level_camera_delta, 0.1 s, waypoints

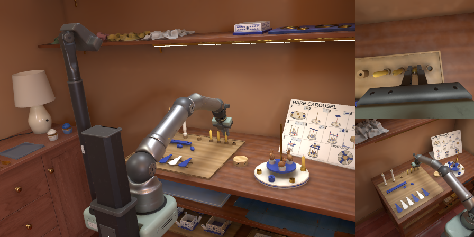R 214 743 1858, 22 91 36, 85 0 -53, 13. Camera 1594, -3 32 95, 100 10 0

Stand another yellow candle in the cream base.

R503486498501499500487
